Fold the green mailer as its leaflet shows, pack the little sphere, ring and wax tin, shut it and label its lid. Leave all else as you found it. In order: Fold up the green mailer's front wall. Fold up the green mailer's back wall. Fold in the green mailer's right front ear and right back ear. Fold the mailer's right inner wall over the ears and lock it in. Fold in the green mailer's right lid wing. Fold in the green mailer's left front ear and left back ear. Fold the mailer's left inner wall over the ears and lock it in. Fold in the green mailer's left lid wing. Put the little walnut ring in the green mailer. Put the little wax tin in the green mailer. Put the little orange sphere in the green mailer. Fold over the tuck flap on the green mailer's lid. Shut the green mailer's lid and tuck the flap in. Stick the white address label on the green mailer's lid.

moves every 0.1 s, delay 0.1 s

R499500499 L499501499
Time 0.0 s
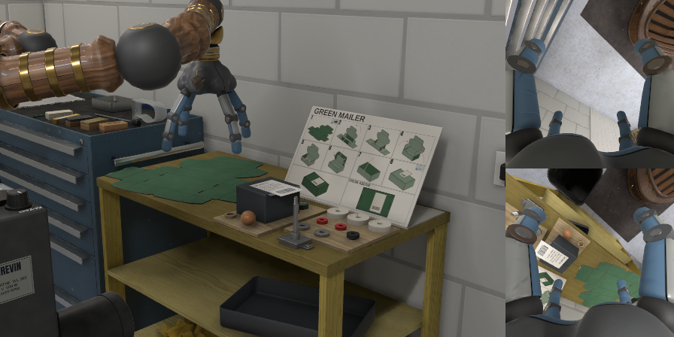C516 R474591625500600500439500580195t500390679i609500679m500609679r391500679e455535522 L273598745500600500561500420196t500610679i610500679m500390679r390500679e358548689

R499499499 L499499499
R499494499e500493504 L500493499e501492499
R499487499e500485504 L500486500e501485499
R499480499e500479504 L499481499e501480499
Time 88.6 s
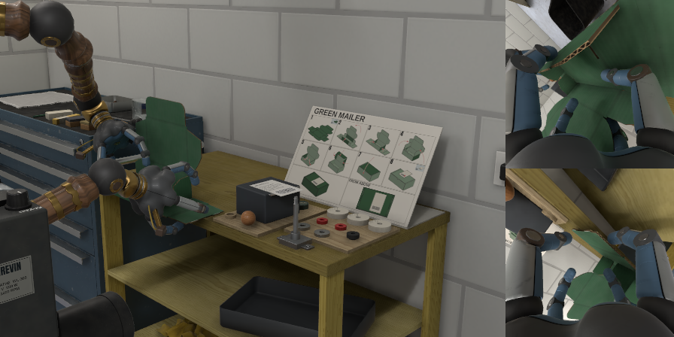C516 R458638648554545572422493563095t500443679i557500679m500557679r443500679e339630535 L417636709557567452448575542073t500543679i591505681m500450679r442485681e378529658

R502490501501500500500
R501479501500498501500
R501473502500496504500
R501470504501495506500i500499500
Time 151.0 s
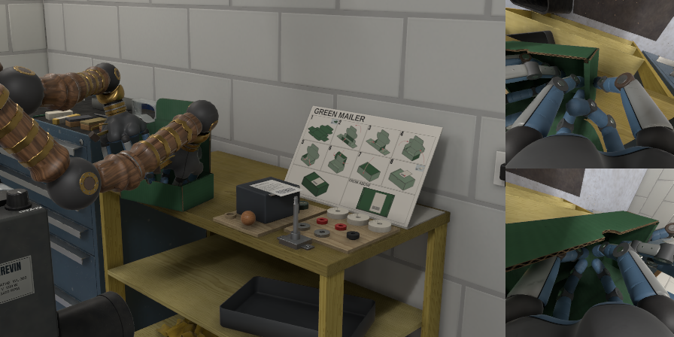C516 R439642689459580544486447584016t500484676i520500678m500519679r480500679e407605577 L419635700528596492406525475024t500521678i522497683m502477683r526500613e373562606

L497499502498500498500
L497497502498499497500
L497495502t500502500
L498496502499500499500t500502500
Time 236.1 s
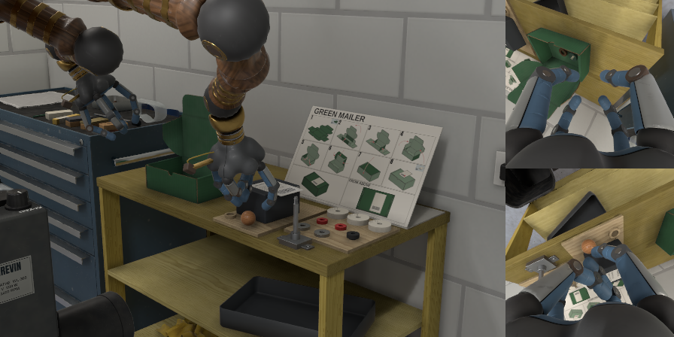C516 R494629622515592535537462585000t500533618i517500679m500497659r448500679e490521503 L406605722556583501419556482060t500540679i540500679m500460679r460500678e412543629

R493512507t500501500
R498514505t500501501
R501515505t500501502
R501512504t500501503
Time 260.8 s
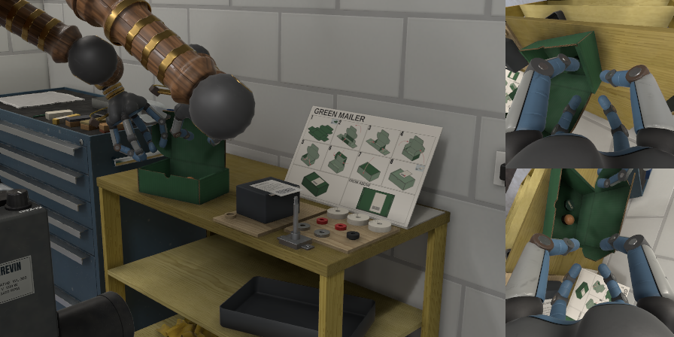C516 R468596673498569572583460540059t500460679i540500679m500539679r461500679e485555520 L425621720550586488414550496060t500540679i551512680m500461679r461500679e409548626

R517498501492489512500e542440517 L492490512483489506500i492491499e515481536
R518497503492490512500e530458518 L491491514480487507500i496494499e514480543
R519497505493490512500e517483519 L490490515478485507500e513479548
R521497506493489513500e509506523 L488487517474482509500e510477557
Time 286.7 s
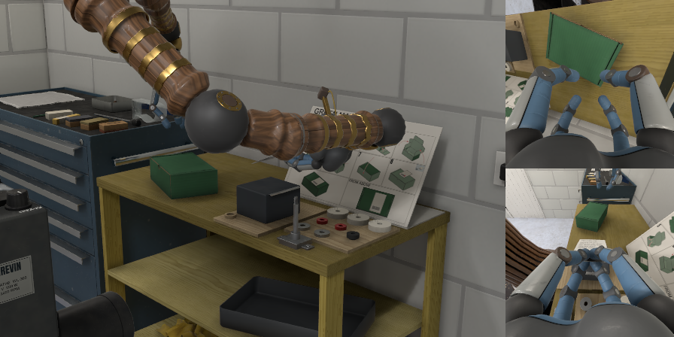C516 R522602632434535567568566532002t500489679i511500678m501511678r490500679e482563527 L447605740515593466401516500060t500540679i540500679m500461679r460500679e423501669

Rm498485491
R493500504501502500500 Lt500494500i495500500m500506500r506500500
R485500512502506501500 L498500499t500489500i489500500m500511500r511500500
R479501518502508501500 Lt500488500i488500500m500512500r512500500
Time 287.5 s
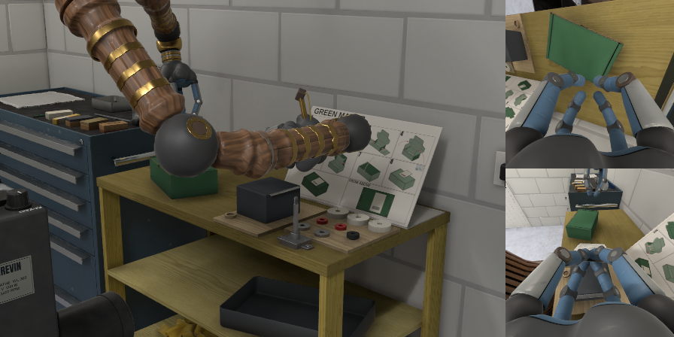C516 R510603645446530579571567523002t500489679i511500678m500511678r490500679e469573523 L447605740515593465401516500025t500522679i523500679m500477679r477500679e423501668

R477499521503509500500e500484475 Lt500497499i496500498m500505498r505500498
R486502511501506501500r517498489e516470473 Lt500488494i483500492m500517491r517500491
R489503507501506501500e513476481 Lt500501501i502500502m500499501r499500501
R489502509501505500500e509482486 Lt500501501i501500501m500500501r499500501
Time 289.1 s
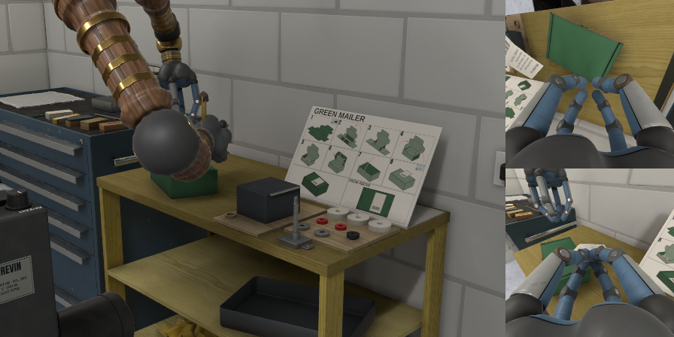C516 R472605683512517598570568480002t500489679i511500678m500511678r490500679e462568511 L447605740515593466401516500020t500519679i520500679m500480679r480500679e423501668

R474503522501519499500e505522537
R475503521500519500500e507523543
R476504520499518501500i483499490m498486492r517497490e498527546
R478504519499517501500e490529547
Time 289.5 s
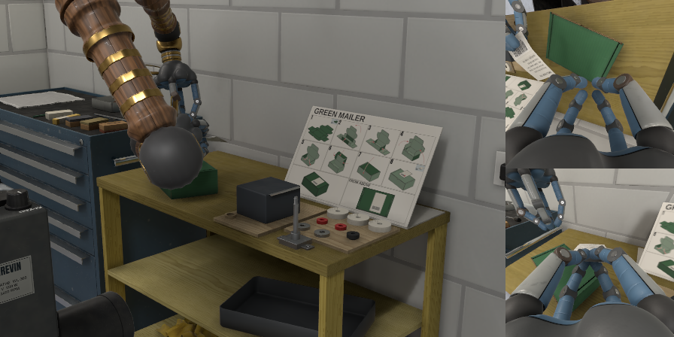C516 R462606692538516591562569462002t500489679i511500678m500511678r490500679e462579526 L447605740515593466401516500020t500519679i520500679m500480679r480500679e423501668

R481503515499516501500e489525544
R485502511499513501500e490519538
R488502509499511501500e490516534
R489502509499511501500e489515534
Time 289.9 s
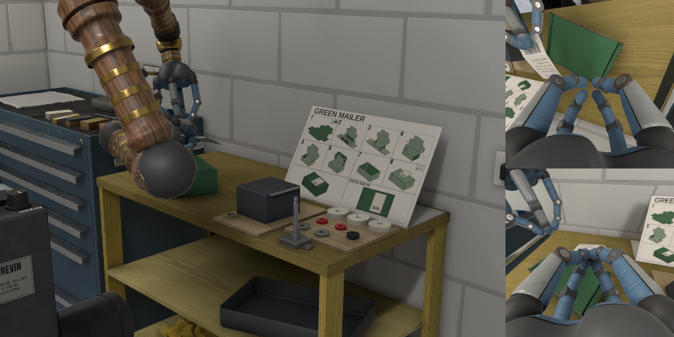C516 R456607698556518581551569449002t500489679i511500678m500511678r490500679e458589544 L447605740515593466401516500020t500519679i520500679m500480679r480500679e423501668

R488501509499511502500e485515535
R488501510499512502500e482514534
R489502510499512501500e479514534
R489502509499512501500e476514533
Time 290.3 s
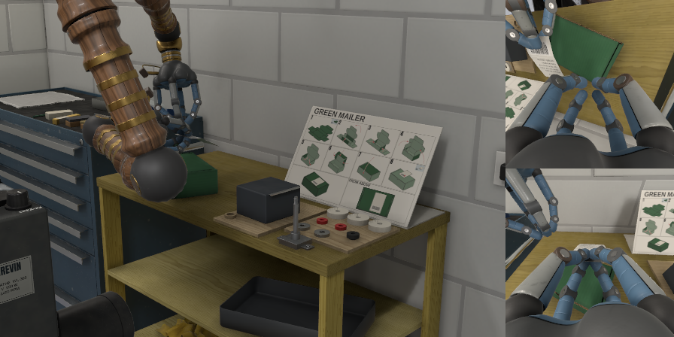C516 R452608701568521570540569440002t500489679i511500678m500511678r490500679e452595558 L447605740515593466401516500020t500519679i520500679m500480679r480500679e423501668

R487502510499514502500e468515536
R485503513499516502500t501513492r517497489e454516541
R485504512498516502500e448514536
R487505508498513502500e449511525
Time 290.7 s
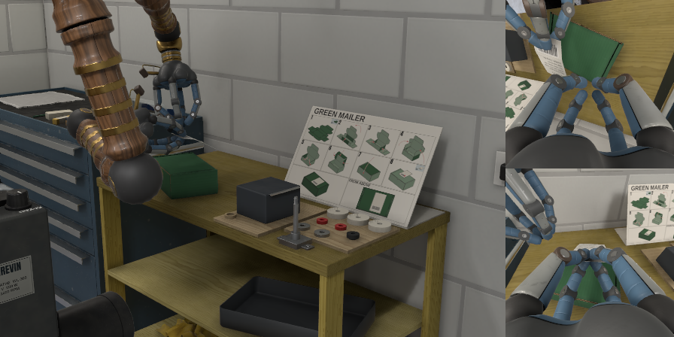C516 R447609706581524553524569432002t500489679i511500678m500511678r490500679e438602574 L447605740515593466401516500020t500519679i520500679m500480679r480500679e423501668

R490507504499508501500e463507513
R495510500500504500500
R497513499
R499516499500499501500
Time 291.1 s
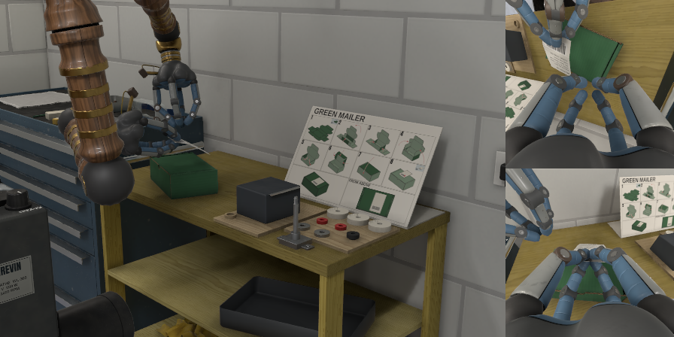C516 R444612707586526543515568429002t500489679i511500678m500511678r490500679e423605581 L446605740515593465401516500020t500519679i520500679m500480679r480500679e423501668

R499513499
R499506499500500501500
hold
hold
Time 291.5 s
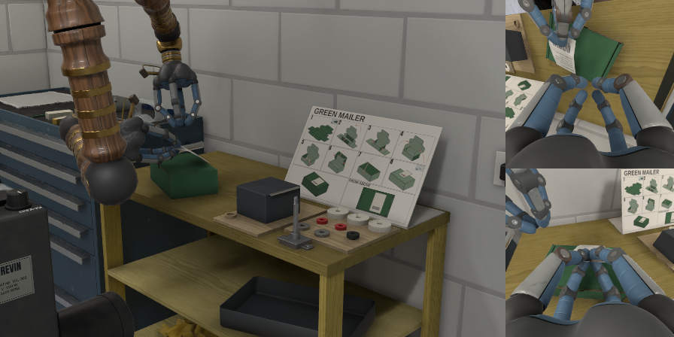C516 R444617707586527544514569429002t500489679i511500678m500511678r490500679e425605581 L447605740515593465401516500020t500519679i520500679m500480679r480500679e423501668

Rt501513492i483498489m498487492
hold
hold
L500501499
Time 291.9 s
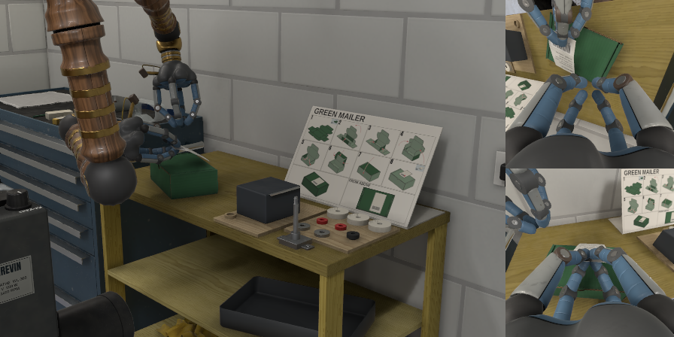C516 R444616707586527544514569429002t500489679i511500678m500511678r490500679e424605581 L447605740515593465401516500020t500519679i520500679m500480679r480500679e423501668

hold
hold
R498501499 L502501495500497504500
R497502499499500501500 L505502490501494508500
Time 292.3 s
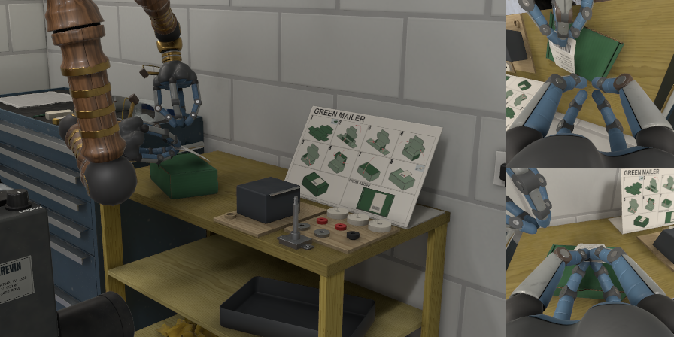C516 R444616707586527544514569429002t500489679i511500678m500511678r490500679e424605581 L447605740514593466401515500020t500519679i520500679m500480679r480500679e423501668

R497503499 L507502488501494510500
R497503498500500501500 L508502487501494511500
R496504498499500502500m497488493r517496489 L510505485501492513500
R496505499499500503500 L511507480501491514500
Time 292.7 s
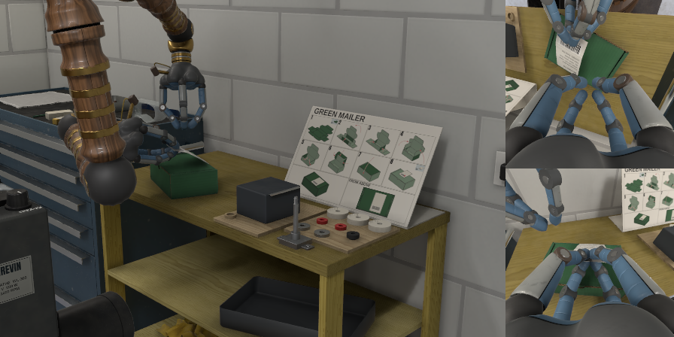C516 R443618707585529543513568428002t500489679i511500678m500511678r490500679e424605581 L450606735502595468401499490020t500519679i520500679m500480679r480500679e423503663

R496506499498500504500 L511509478500492513500
R495506498498500506500 L511509478500494510500
R496506498498500506500 L510510478500497506500e500504494
R496506498497500506500 L509511478500498502500
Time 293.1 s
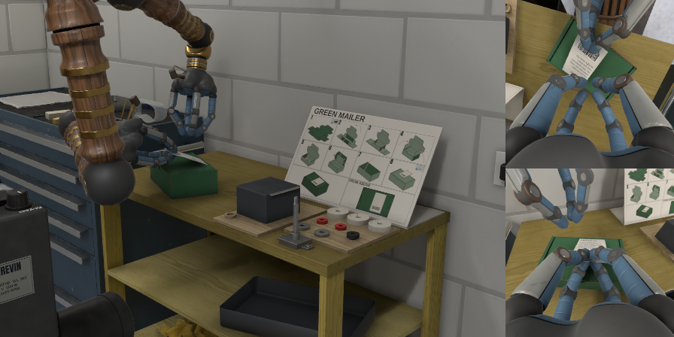C516 R442620706583537542508567426002t500489679i511500678m500511678r490499679e423605581 L455610725489594468404481479020t500519679i520500679m500480679r480500679e423508658

R496505499497500506500 L508512478500499500500
R497504499498500506500 L506515476
R498503499498500506500 L506516476
R498502499498500505500 L505516478
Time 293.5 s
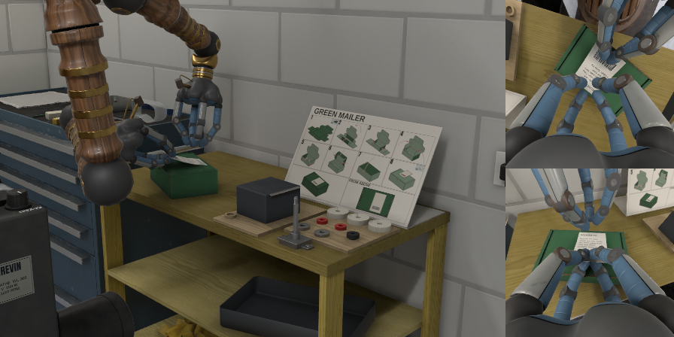C516 R441622706579546541502564424002t500489679i511500678m500511678r490499679e422605581 L459615715488594468404480478020t500519679i520500679m500480679r480500679e423510652

R498502500498500503500 L502510487
hold
Rt501514491 L499500500
hold
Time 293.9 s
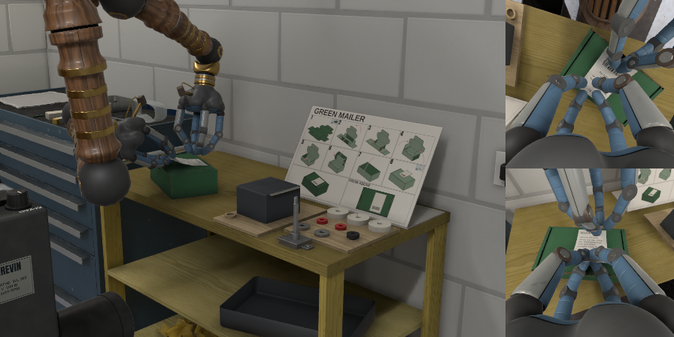C516 R440623706577550540500563422002t500489679i511500678m500511678r490499679e421605581 L460619711488594468404480478020t500519679i520500679m500480679r480500679e423513648

Ri483500490m498488493r517496490
R499500499
hold
R499501499
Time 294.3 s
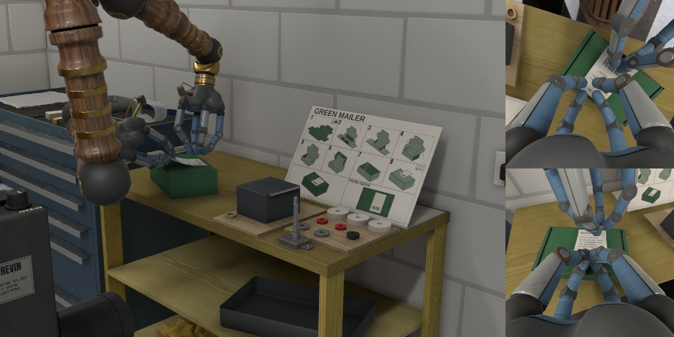C516 R440623705577550540500563422002t500489678i511500678m500511678r490499679e421605581 L460619710488594468404480478020t500519679i520500679m500480679r480500679e423513648

R499501499
hold
hold
L498508497
Rt501514492i482499489 L498516495e499505503
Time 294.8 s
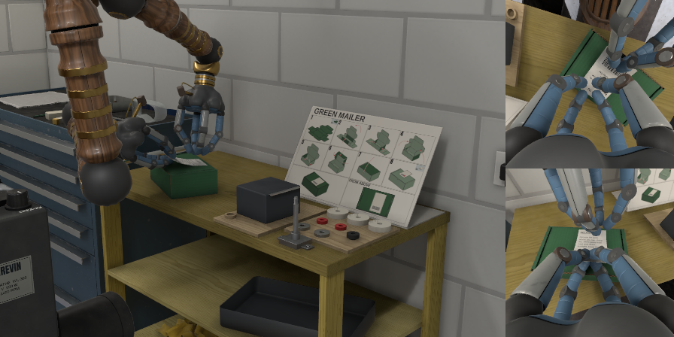C516 R441623705577550540500563422002t500489678i511500678m500511678r490499679e422605581 L460619711488594468404480478020t500519679i520500679m500480679r480500679e423513648

L499517496
L499513498
L498511500
L498509499
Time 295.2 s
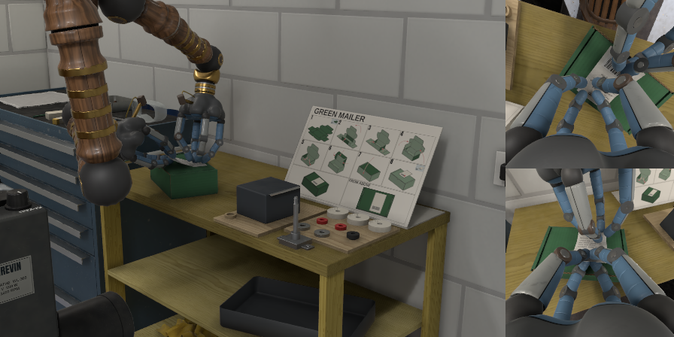C516 R441623705577550540500563422002t500489679i511500678m500511678r490499679e422605581 L460625709488594468404480478019t500519679i520500679m500481679r482500678e423516649

Ri482499488m499489494 L498508499m498498501
Lr495498503
Lm497495503r493497503
Lm496494503r492496504
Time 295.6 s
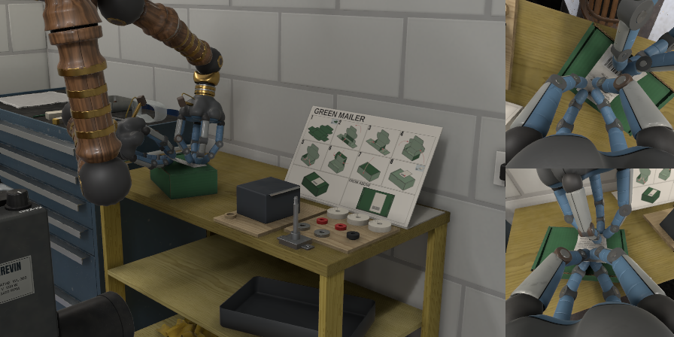C516 R440623705577550540500563422002t500489679i510500678m500511678r489500679e422605581 L461626709488594468404481478016t500519679i520500679m502484677r485502676e422517649

Rt500510494i486499491m499491496r513497493 Lm495493503
R499500500t500504498i495500497m500497499r504499498 L498507499m495493504r491495505
R499499500t500499500i501500500m500501500r499500500 L498508499m495492504r490495505
R499499500t500499500i501500500r499500500 Lm494491505r489494506
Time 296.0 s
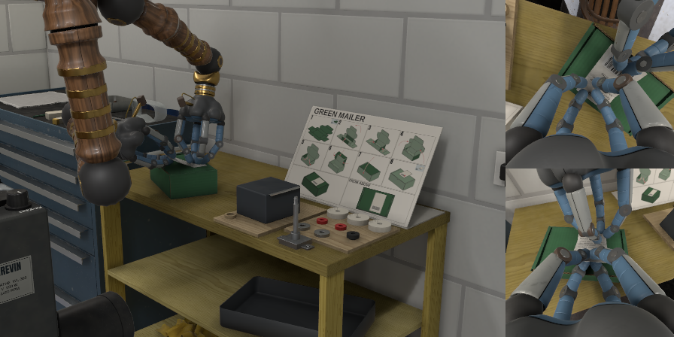C516 R440623705577550540500563422003t500489679i511500678m500511679r489500679e422605581 L461626709488594468404481478016t500519679i520500679m502484676r485502676e422517650

R499499500t500498499i501500499m500502499r498500499 L498509499r488494506
Rt500498499i502500499m500502499r498500499 Lm493490506r487493507
R498499500t500495500i505500500m500506500r493500500 Lm493489506r486493507
R496499499t500490500i511500500m501513500r486500499 Lm492488506r485492507
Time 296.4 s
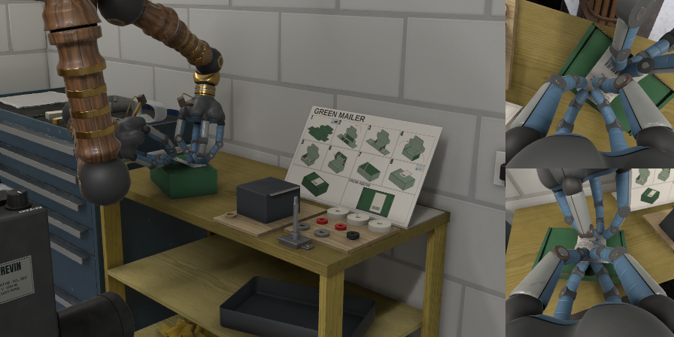C516 R441622705577550540500563422008t500486678i513500678m499514678r487500679e421605581 L461626709488594468404481478016t500519679i520500679m502484677r485503676e422517650

R494499499t500490500i510500501m501515500r485499499 Lm492486506r484491507
R490498498m502513500r487498499 Lm492486507r483491508
R487498498i504500501m501504501r490496500 Lm492484507r482490508
R488499499m500500501r495495499
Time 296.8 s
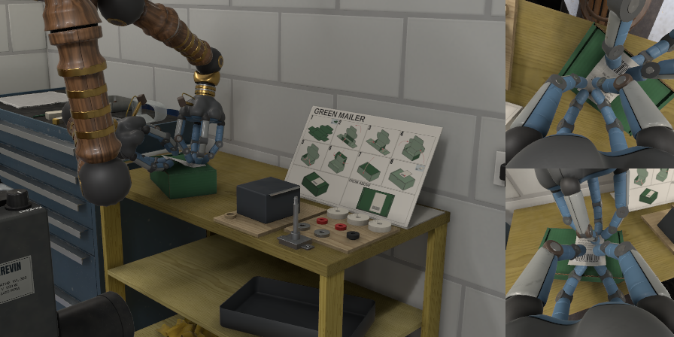C516 R441622704578549539499563422032t500476678i523500679m500527678r473503679e422605581 L461626709488594468404480478015t500519679i520500679m500485676r484503676e422517650

Rm499498501r498495499 Lm494481508r481489509
Rm499497500r500495499 Lm495480509r480489509
Rr502496499 Lm496479509r479489509
Rm500498500r503497499 Lm496478509r478489509
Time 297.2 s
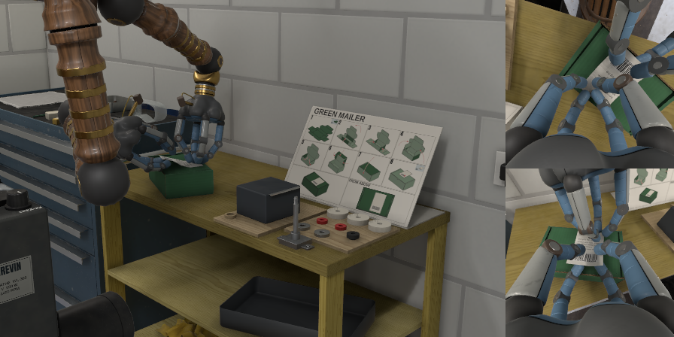C516 R439622704578549539500563422032t500475678i525500679m500527679r469500679e421605581 L460626709488594468404480478015t500519679i520500679m498485676r484501677e422517650

Rr505501500 Lm497478509r477489509
R500501500r505503501 Lm498477509
Lm499477509r476489509
L499513499m499476509
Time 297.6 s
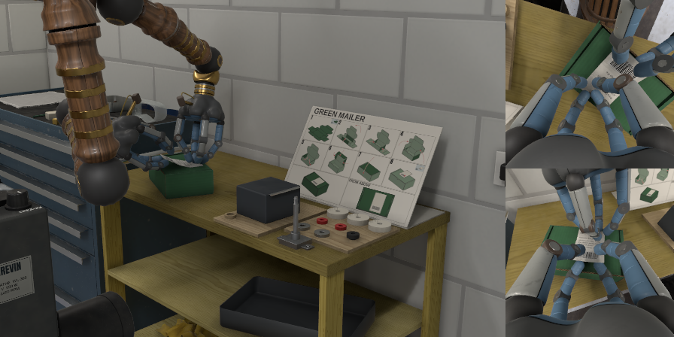C516 R437621704577550540500563422030t500475678i525500679m500525679r473499678e421605581 L460625709488594468404481478016t500519679i520500679m497484677r484500677e422517650

L499515499m500475509r475489509
Lm500474510r474490510
R499501499 Lm500474510r473490510
R495500498 L500514499m501473510r472490510
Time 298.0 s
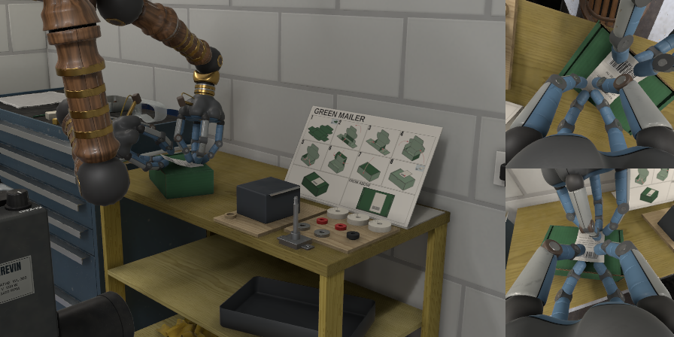C516 R437621704577550540500563422030t500475678i525500679m500525679r475500679e421605581 L460625710488594468404481478016t500519679i520500679m498484677r484500677e422517650

R492500496 L501514499m501472510r470490510
Lm501471511r470490511
Lm501471511r469490511
Lm502470511r468490511
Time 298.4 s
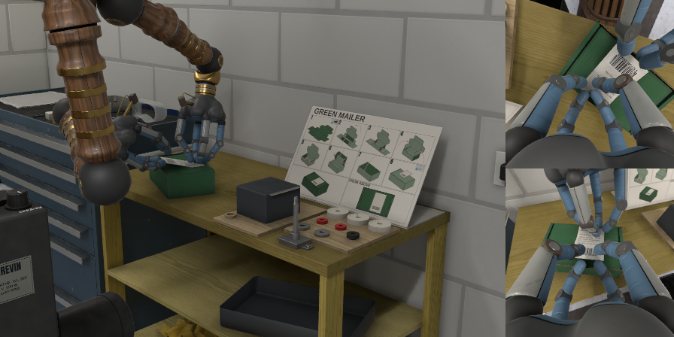C516 R435621703577550540500563422030t500475678i525500679m500525679r475500679e422605581 L461625710488594468404481478017t500519679i520500679m499483677r484500677e422517650

Lm502469511r467490511
Lr466490511
Lm503468511r465490511
R499501501 Lm503467512r464491511
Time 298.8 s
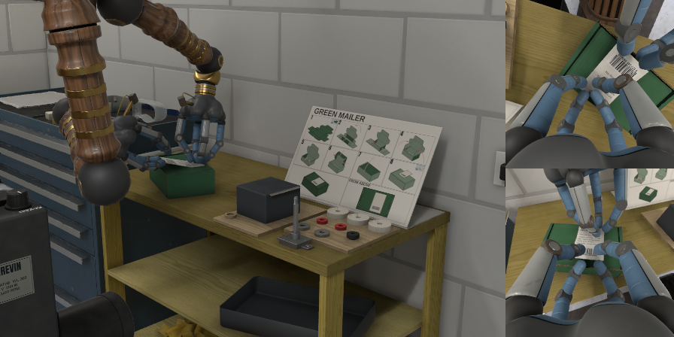C516 R435621703577550540500563422030t500475678i525500679m500525679r475500679e422605581 L461625710489594468404481478017t500519679i520500679m498483677r484500677e422517650

Lr463491511
R500502501 Lm504466512r462491511
Lm503466511
Lr462493511
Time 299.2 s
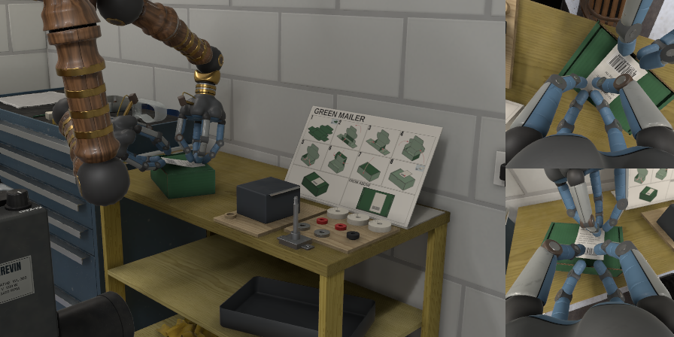C516 R435621703577550540500563422030t500475678i525500679m500525679r475500679e421605581 L461625710489594468404481478018t500519679i520500679m500482678r483498678e422517650

Lt500501500m503465511r461493511
R498500500 L498511498t500507500i506500500m503459509r454494509
R495500500 L498503498t500508500i507500500m503456509r451494509
R492499498 L498499498m501458507r452496508
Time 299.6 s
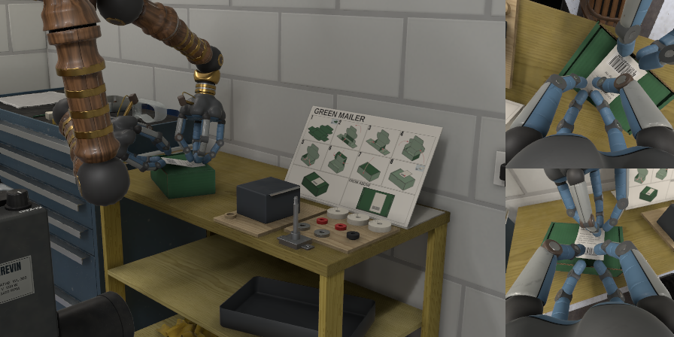C516 R435621703577550540500563422030t500475678i525500679m500525679r475500679e421605581 L461625710489594468404481478024t500521679i521500678m501478680r480497678e422516650

R490498495 L497498498m499470504r461498506e501494500
R484496487500499500500 L496499499500501501500m498510497r469499505
R476495478499496500500e517497494 L495501500500503500500m498529493r478500503
R475496475498495499500 L495503500502507498500m498530493r487500503
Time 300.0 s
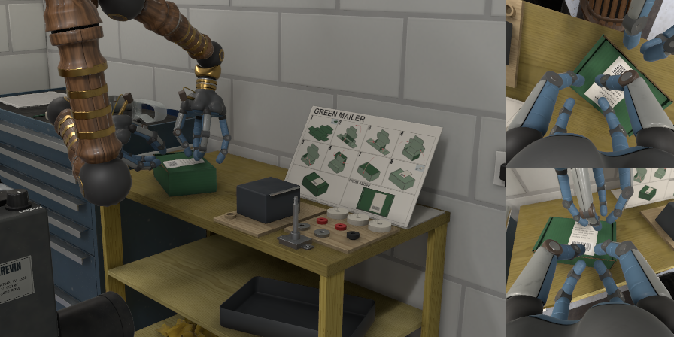C516 R431620700577550540500563422030t500475678i525500679m500525679r475500679e423605581 L462621710488594469404481479067t500527679i527500679m502441686r453494683e423514648

R481497477498496499500 L494504501504511496500m499518495r494501502
R487499483498497499500 L494505501505513495500r501502501
R493500489 L495504501504513495500m500504499r506503500
R495500492499499500500 L495503502504512496500r510503499
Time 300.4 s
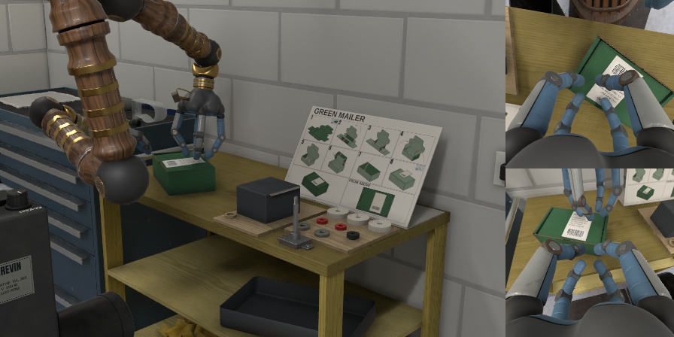C516 R423618691574550545507561421030t500475678i525500679m500525679r475500679e432603578 L460621710489597477401487492037t500528679i527500679m500471680r449497685e423514641

R495500493 L495503502504511496500r513502498e499497488
R495500492500499500500 L496502501504511496500r516502496
R496500492500499500500 L496501501505511496500r514501495
R497500493499499500500 L495501501505511496500r510500496
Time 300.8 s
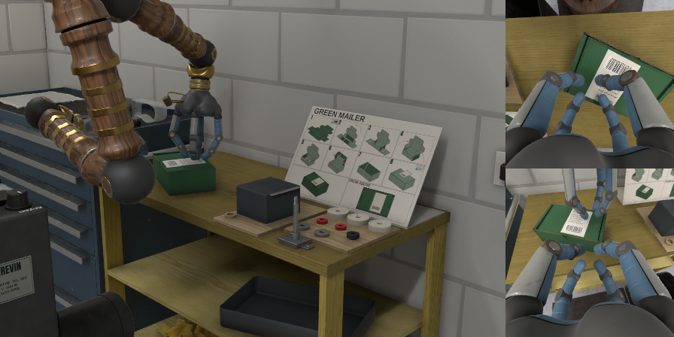C516 R421618688573550546508561421030t500475678i525500679m500525679r475500679e435603578 L459622711492598484401493509035t500528679i527500679m500473679r462500683e422514635

R496501494499499500500 L495501500505511496500
R496501495500499500500 L496501501505510496500
R497500495 L496502501505509496500
R498500495500499500500 L496502501504509497500r501500500
